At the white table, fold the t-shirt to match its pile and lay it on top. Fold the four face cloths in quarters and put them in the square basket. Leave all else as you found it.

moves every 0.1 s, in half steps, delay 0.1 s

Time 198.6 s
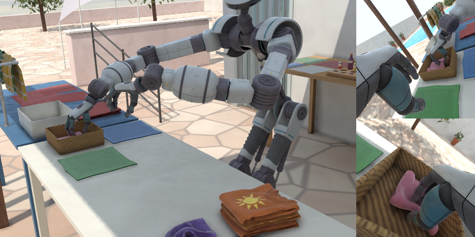C518 R366677763495600497415494448029t522533653i530583655m506583654e451600874 L432626693467592518581538456049t521477653i530407654m506407654e580607661

R500486500t500502500i500499500m500501500
R500470500t500506499i500497499m500499500
R500458500t500509498i500496499m500498499e496476506
R500450500t500499500i500500501m500499500
R500444500501500497500i500502501
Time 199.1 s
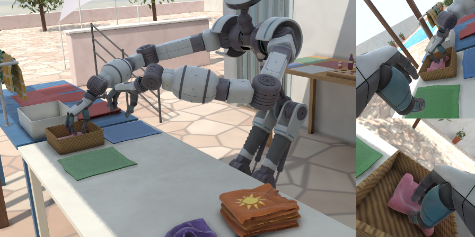C518 R366669763495600497415494448020t522540652i530579654m506581654e450596875 L432626693467592519581538456049t521477653i530407654m506407654e580607661

R501444502
R500440504501500497500
R500442506501500497500
R500444504503500497500e496468502
R502450504503500497500e496468500
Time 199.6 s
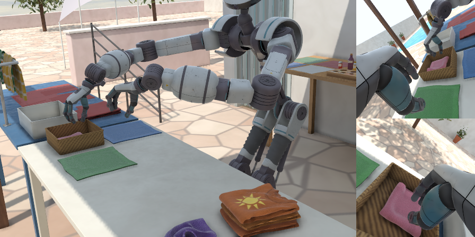C518 R366653764497600499415497448026t522535653i530581655m506581654e450589877 L432626693467592519581538456049t521477653i530407654m506407654e580607661

R502456504503500497500
R500468506502500495500
R499478503
hold
hold
